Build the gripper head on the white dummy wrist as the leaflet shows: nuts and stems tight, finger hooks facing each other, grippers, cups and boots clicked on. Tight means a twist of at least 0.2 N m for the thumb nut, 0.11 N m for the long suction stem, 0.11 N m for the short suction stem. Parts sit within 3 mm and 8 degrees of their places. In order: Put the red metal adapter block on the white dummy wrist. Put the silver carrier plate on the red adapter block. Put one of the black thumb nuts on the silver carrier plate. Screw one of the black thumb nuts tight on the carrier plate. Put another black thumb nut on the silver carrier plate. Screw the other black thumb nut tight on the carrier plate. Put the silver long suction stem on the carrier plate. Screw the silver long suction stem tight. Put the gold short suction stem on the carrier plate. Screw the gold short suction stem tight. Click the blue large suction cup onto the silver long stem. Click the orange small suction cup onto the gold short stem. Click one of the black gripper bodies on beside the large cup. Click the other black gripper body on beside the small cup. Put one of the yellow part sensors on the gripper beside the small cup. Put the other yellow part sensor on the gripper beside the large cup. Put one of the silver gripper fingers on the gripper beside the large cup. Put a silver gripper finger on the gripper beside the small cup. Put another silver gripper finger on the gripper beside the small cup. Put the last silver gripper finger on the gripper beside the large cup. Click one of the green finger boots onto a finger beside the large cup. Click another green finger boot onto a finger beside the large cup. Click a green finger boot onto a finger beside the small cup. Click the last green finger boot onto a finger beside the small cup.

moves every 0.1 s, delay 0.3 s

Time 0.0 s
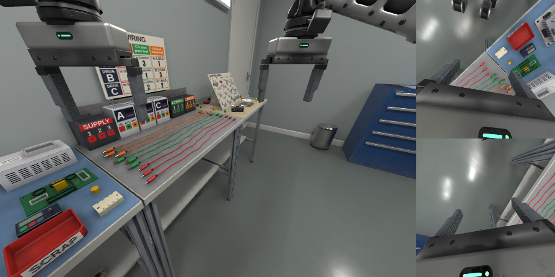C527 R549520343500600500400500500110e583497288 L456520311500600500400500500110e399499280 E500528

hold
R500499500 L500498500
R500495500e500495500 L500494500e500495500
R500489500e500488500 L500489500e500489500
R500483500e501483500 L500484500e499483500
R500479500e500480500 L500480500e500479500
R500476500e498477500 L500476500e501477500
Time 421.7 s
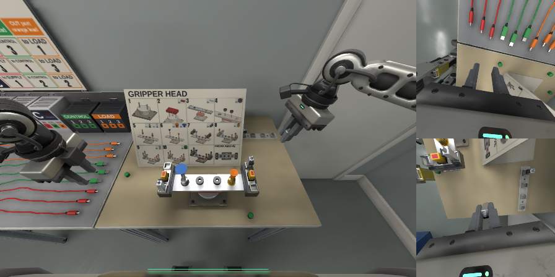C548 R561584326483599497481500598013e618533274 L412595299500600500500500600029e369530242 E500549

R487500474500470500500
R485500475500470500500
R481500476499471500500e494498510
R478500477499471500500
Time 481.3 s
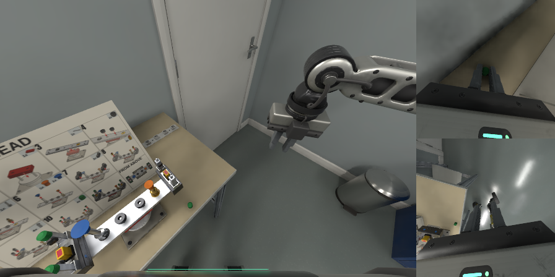C548 R549580313500600500596500473024e614530280 L340625308515569571598500479016e369532239 E500549

L502475502
L502476502500501500500
L500477501498504500500
L498479500496507501500
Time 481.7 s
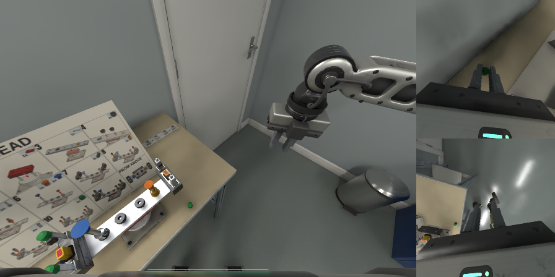C548 R549580313500600500596500473024e614530280 L341615309515569571598500479016e369523237 E500549

L497477500496509501500
L498474499497510500500
L499472498498511500500
L500472498499512500500
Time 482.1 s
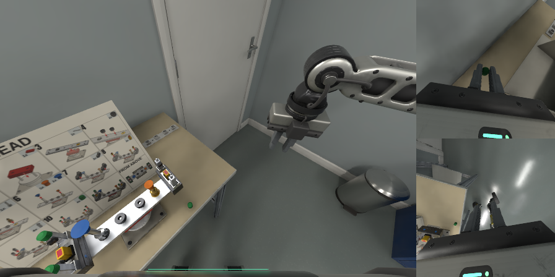C548 R549580313500600500596500473024e614530280 L341605309518571568596500474016e370516237 E500549

L501470498500513500500
L502468497501514500500
L505462495502516499500
L508456492502517498500e504486502
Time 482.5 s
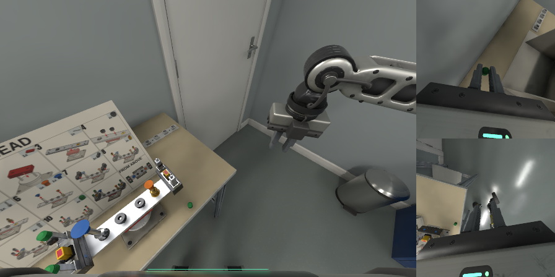C548 R549580313500600500596500473024e614530280 L341593309529574561591499458016e371511238 E500549

L510452490502514498500
L513453489502510498500
L516454488501502499500
L517457487500494499500
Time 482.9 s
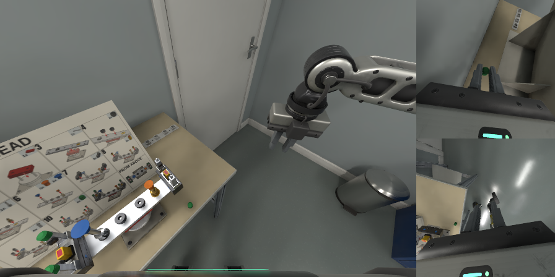C548 R550580313500600500596500473024e614530280 L343576306543572555579500439016e372506238 E500549

L516464487500487500500
L512474489500484500500e526465479
L507486494500489499500e517479489
hold
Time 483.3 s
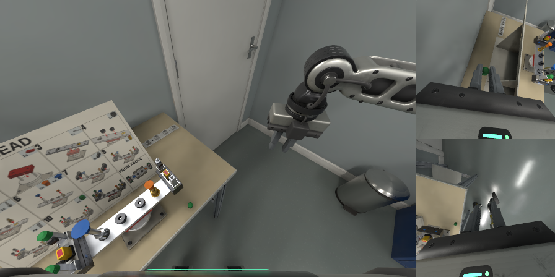C548 R550580313500600500596500473024e614530280 L349556301546571554577500436016e378492232 E500549

hold
hold
hold
Le497506491
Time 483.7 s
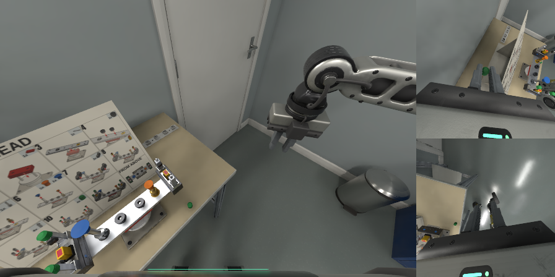C548 R549580313500600500596500473024e613530280 L352549298537570561586499448016e386482226 E500549

Le494513482
Le493517480
L500500499e493518482
Le493518483
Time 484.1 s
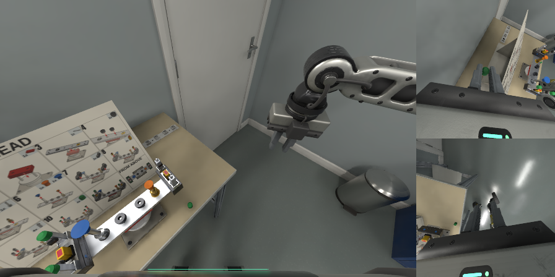C548 R549580313500600500596500473024e613530280 L352549298537570560586499448016e385484224 E500549

Le493519484
Le493521486
Le493522487
Le494522489
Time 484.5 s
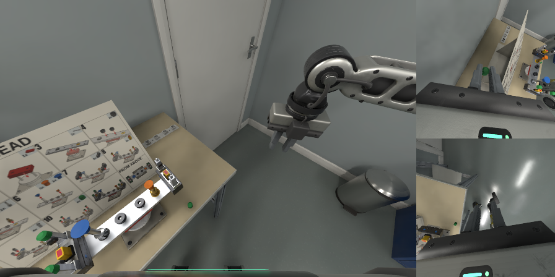C548 R549580313500600500596500473024e614530280 L352549298537570561586499448016e382491216 E500549

Le494522491
L500500500e494523492
Le494524493
Le495523495
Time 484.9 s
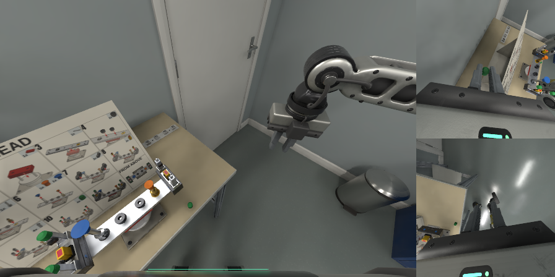C548 R549580313500600500596500473024e614530280 L352549298537570561586499448016e379501211 E500549

Le495524496
Le495524498
Le496524499
Le496523501
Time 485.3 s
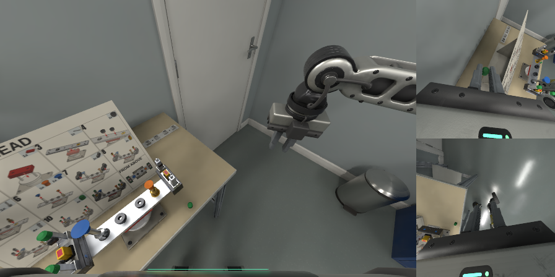C548 R549580313500600500596500473024e614530280 L352549298537570561586499448016e377511208 E500549

Le496523503
Le496523503
Le497522504
hold
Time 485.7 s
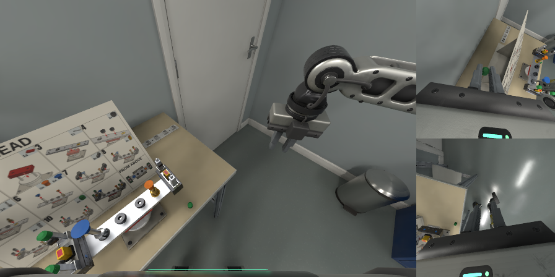C548 R549580313500600500596500473024e614530280 L352549298537570560585499448016e375521208 E500549

hold
hold
hold
L516502503500503500500
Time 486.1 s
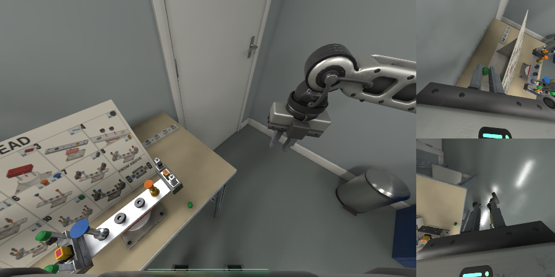C548 R550579313500600500596500473024e614530280 L352549298537570560585499448016e374529209 E500549

L534502505500506500500
L547501506501508500500
L553500506501510500500
L555500506500512500500e500502498
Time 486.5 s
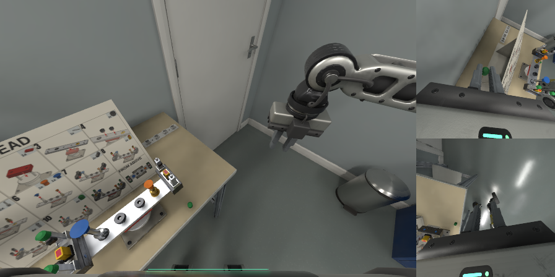C548 R550579313500600500596500473024e614530280 L355549298538570560585499447016e374529208 E500549

L555499506500513499500e498503503
L556499507500514499500e496502507
L556500506500515500500e495500510
L555500506501515500500e494500514
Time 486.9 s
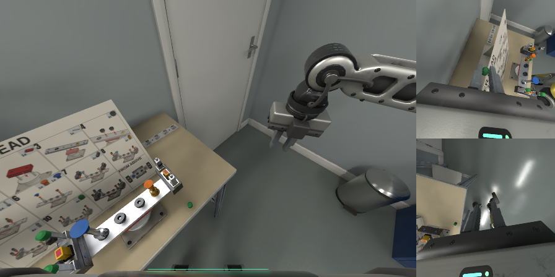C548 R549579313500600500596500473024e614530280 L377549301546571554576500435016e375529205 E500549

L555500506501515499500e493499519
L555501506500515499500e491500523
L554504505500515499500
L553509505500516499500
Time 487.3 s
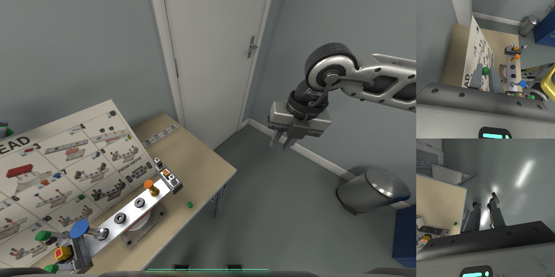C548 R549579313500600500596500473024e614529280 L401549303557570543560500420016e373529210 E500549

L552514505500515499500
L550520505501514500500
L547525504501514500500
L545529504500513499500
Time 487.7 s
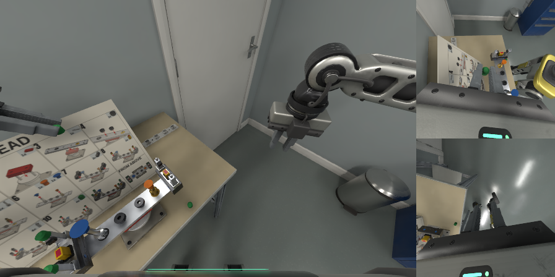C548 R549579313500600500596500473024e614529280 L425551305566570529540500408016e370528222 E500549

L542532505500512499500
L539534504501510500500
L535533504501508500500
L526529503500506500500
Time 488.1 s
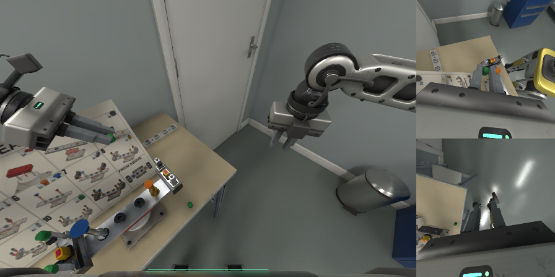C548 R549579313500600500596500473024e614529280 L446562307571569514520500402016e369528239 E500549

L515523502500503500500
L506513501
hold
hold
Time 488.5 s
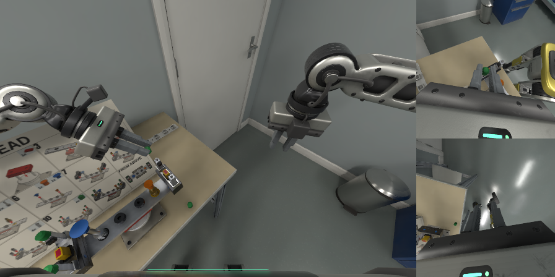C548 R549579313500600500596500473024e614529280 L461575308572569505507500400016e371532255 E500549

hold
hold
L500500500
hold
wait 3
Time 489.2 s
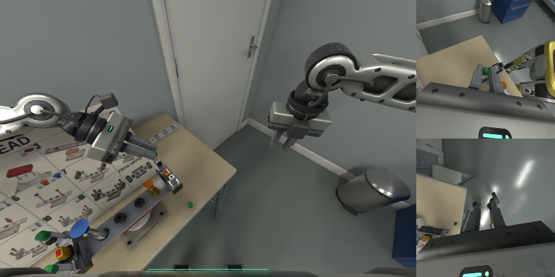C548 R549579313500600500596500473024e614529280 L463579309572569505506500400016e371533256 E500549

hold
L500498500
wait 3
L500503501e500496502
L500506501e500496502
L500507500e501501501
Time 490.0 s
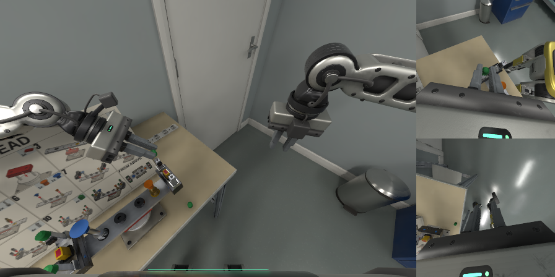C548 R549579313500600500596500473024e614529280 L463578309572569505506500400016e371533256 E500549

L500507499
L500506500
L500505501
L500504500
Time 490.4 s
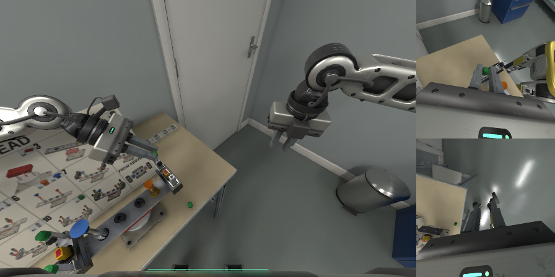C548 R549579313500600500596500473024e614530280 L463580309572569505506500400016e371532257 E500549

hold
L500501500
hold
hold
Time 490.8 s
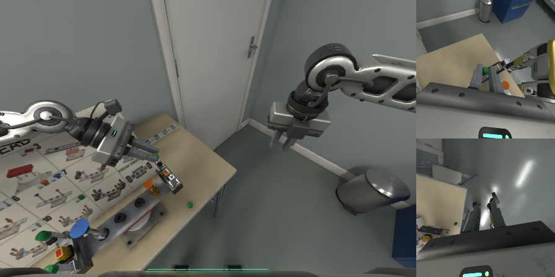C548 R549579313500600500596500473024e614530280 L463583309572569505506500400016e372533257 E500549

hold
L500502499
L500504500
L500505500
L500505500
L500504500
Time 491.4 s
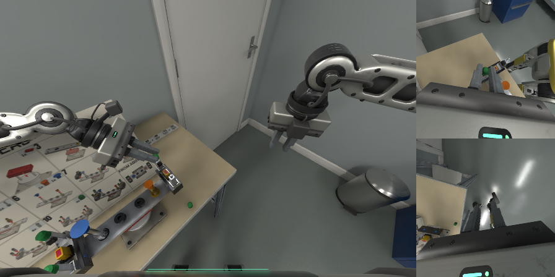C548 R549579313500600500596500473024e614530280 L463583309572569505506500400016e372533257 E500549

L500504500
hold
hold
L500501500
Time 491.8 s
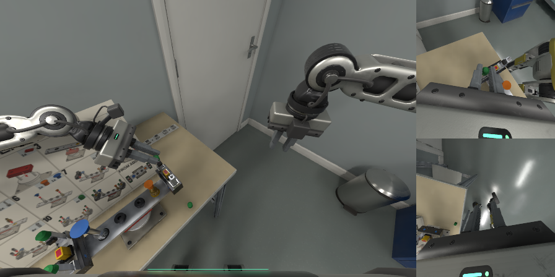C548 R549579313500600500596500473024e614530280 L463585309572569505506500400016e372534257 E500549

L500499500
L500497500
L500496500
L500497500
hold
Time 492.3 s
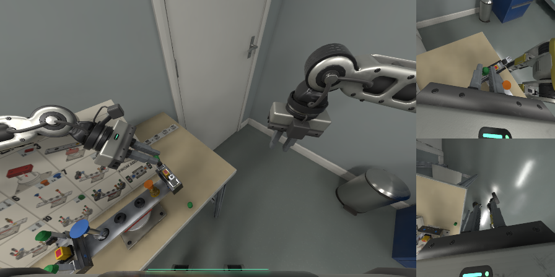C548 R549579313500600500596500473024e614530280 L463585309572569505506500400016e372534257 E500549

hold
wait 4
L500502500
L500504500
L500505500
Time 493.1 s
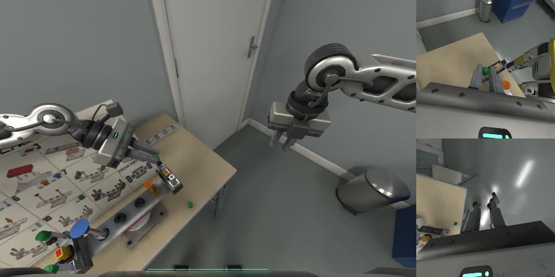C548 R549579313500600500596500473024e614530280 L463584309572569505506500400016e372534257 E500549

L500505500
hold
hold
L500502500
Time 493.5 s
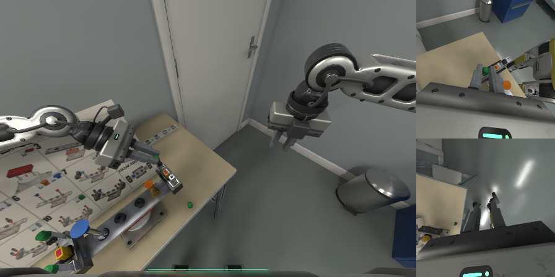C548 R549579313500600500596500473024e614530280 L463585309573569505506500400016e372534257 E500549

L500500500500500501515
L500500500500500501511
hold
hold
hold
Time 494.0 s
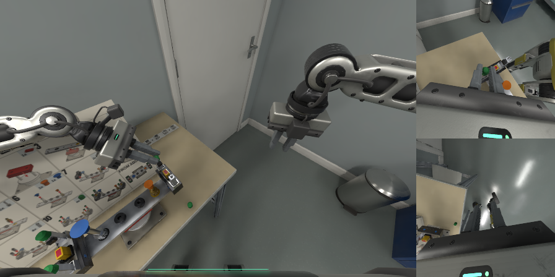C548 R549579313500600500596500473024e614530280 L463585309572569505506500400020e372534257 E500549

hold
L500488500
L502478498500501501500
L512480488500506507500
L522488478499512514500
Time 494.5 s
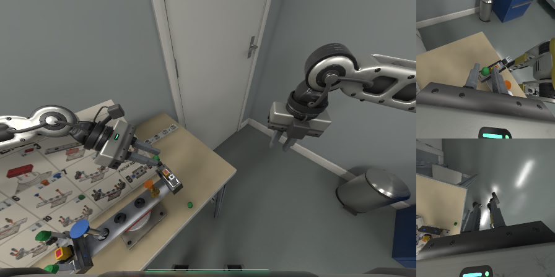C548 R549579313500600500596500473024e614530280 L463585309572569505506500400027e372534257 E500549

L526495474500516520500
L525501475502518523500e525488555
L523503476504519523500e535482557
L521503478506519523507e543480556
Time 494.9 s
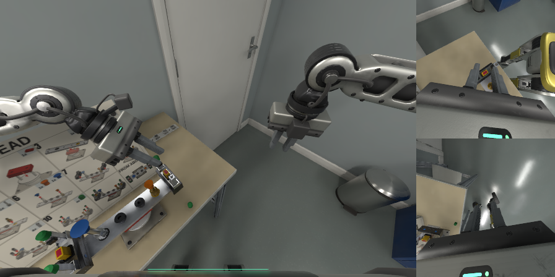C548 R550579313500600500596500473024e614530280 L469577302562579496494500400027e374532263 E500549

L520504479508519523500
L519507481509519522500
L514518486510519521500
L509529491511519520500
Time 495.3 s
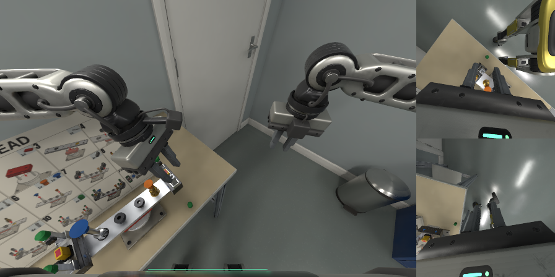C548 R549579313500600500596500473024e614529280 L479578292528595490466501406034e388525287 E500549

L503540496511517517500
L499547500510514513500
L498551501506508508500
L499550501
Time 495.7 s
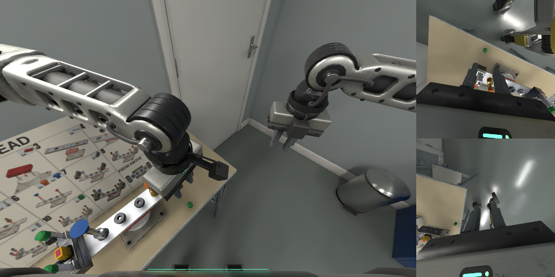C548 R549579313500600500596500473024e614529280 L484588287496600503441500419034e415520305 E500549

L500541500
L500529499e505516500
L500515499
hold
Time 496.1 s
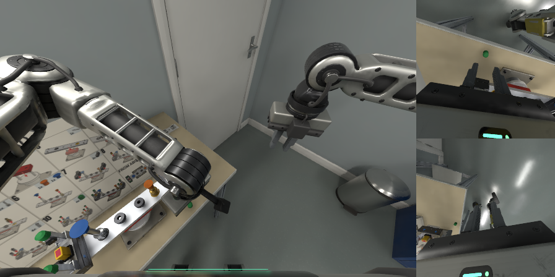C548 R549579313500600500596500473024e614529280 L483609287486598511433499426034e428530309 E500549

L500500500
hold
hold
hold
hold
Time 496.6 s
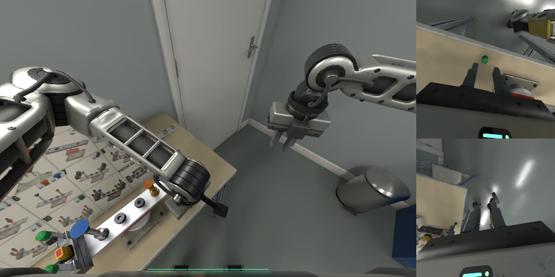C548 R549579313500600500596500473024e614530280 L483615287487599511433500426034e429535309 E500549

L501512501
L501523502
L501524502
L500519501
L500510500
L500503500
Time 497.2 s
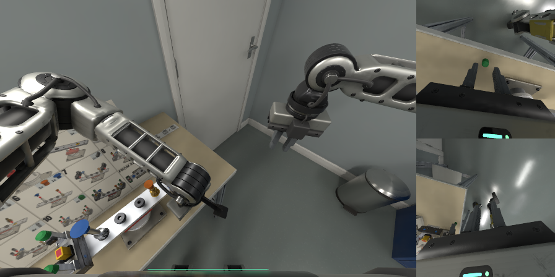C548 R549579313500600500596500473024e614530280 L484620288487599511433500426034e430538309 E500549

hold
L500500500501500500466
hold
hold
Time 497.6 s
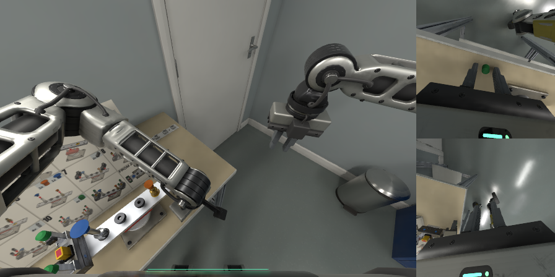C548 R550579313500600500596500473024e614530280 L484625288487599511433500426034e431541309 E500549

hold
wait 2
L500485500500499500500
L500468500500497500500
L500455500500493500500
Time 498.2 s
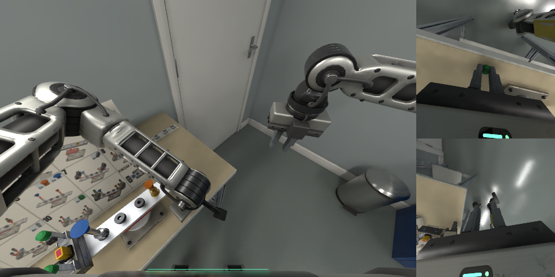C548 R549579313500600500596500473024e614530280 L484625288487598512433500426016e431542309 E500549

L499448500500488500500
L499444499500485500500e493466499
L499444499499483501500
L499444499499482501500
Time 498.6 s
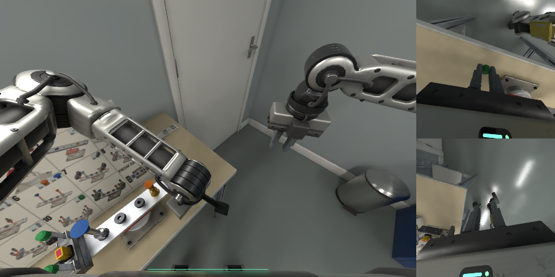C548 R549579313500600500596500473024e614530280 L484613288487598512437501422016e429535309 E500549

L497446501500481500500
L487458511500483500500
L478474520500486501500
L478495519499490501500
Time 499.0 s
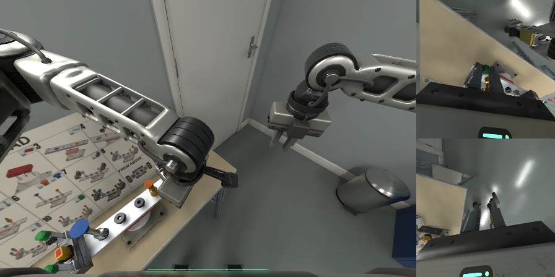C548 R549579313500600500596500473024e614529280 L483589288484598508458500409016e426520308 E500549

L486509512500495500500
L494510506
hold
hold
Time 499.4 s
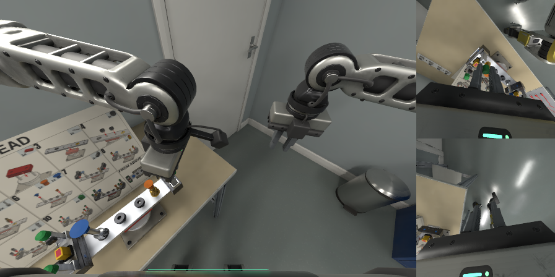C548 R550579313500600500596500473024e614529280 L476577294483598504478500403016e415515304 E500549

L500500500
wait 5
L499505500
L498509500
L498510500
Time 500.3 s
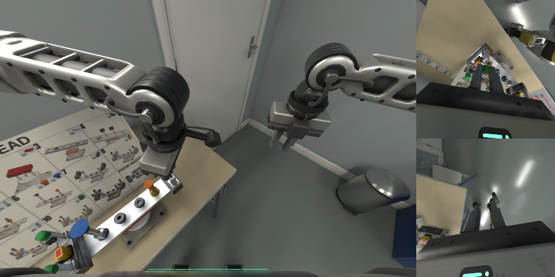C548 R549579313500600500596500473024e614529280 L475579295483598504479501402016e413516303 E500549

L499508500
L500506500
L500505500
L500504500
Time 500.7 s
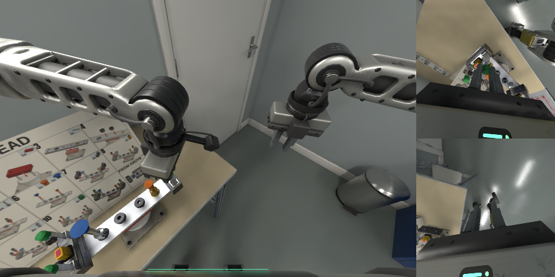C548 R549579313500600500596500473024e614529280 L474583295483598504479501402016e413518303 E500549

hold
L500501500
hold
hold
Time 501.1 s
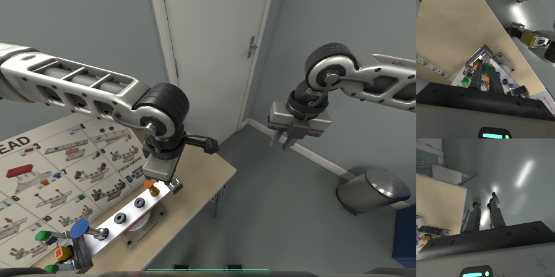C548 R549579313500600500596500473024e614529280 L474585295483598504479501402016e413519304 E500549

hold
L500502500
L500504500
L500504500
L501504500
L501505500
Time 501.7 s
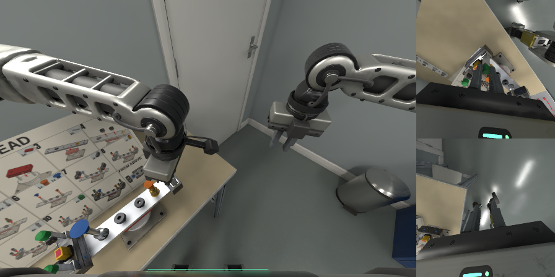C548 R549579313500600500596500473024e614529280 L474586295483598504479501402016e413520304 E500549

L500505500
L499505500499499500500
hold
hold
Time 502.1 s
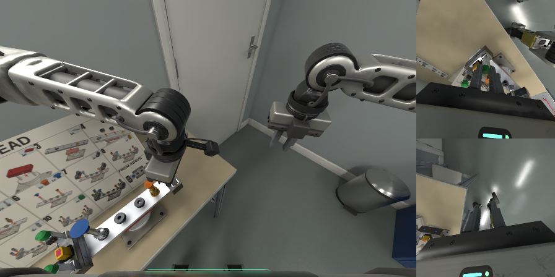C548 R549579313500600500596500473024e614530280 L474587295483598505479501402016e413521304 E500549

L499503500
L499500500
L500498500
L500496500
L500496500
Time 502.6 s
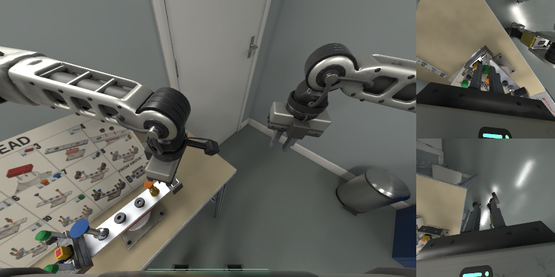C548 R549579313500600500596500473024e614529280 L474587296483598504480500402016e413521304 E500549

hold
hold
hold
hold
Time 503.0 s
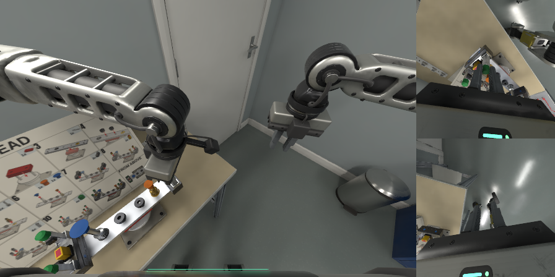C548 R549579313500600500596500473024e614529280 L474585295483598504480500402016e413520304 E500549

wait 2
L500502500
L500504500500500500515
L500504499500500500511
hold
L500500500
hold
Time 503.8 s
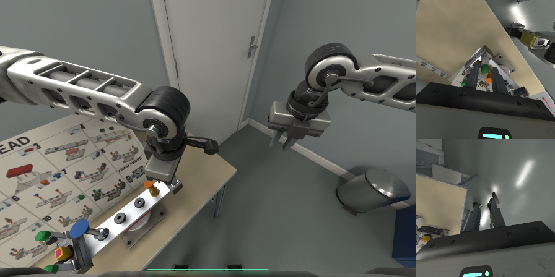C548 R549579313500600500596500473024e614529280 L474586295483598504480500402031e413520304 E500549

hold
hold
hold
hold
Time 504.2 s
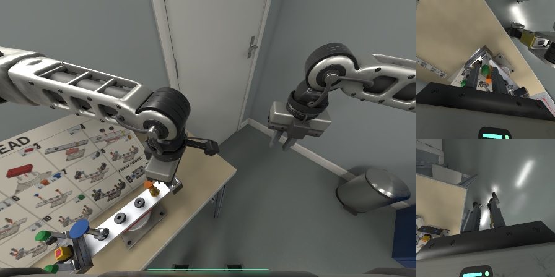C548 R549579313500600500596500473024e614529280 L474587295483598504480500402027e413521304 E500549

L499489500e499490498
L497476499
L488466497500500498500
L477462494499500496540
